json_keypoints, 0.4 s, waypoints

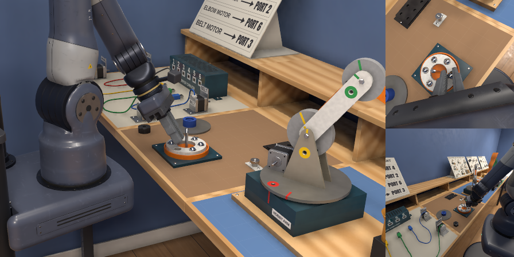R 310 -54 57, 34 -41 -85, -76 -65 0, 14. Camera -447 -1011 573, 60 71 -38, 77 -63 3
{"arm": {"points": [269.1, -5.5, 158.3, 322.8, -43.1, 56.5, 296.8, -65.1, 56.6]}}

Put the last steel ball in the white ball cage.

{"arm": {"points": [268.9, -6.5, 150.1, 320.4, -46.2, 48.3, 299.0, -64.3, 48.4]}}
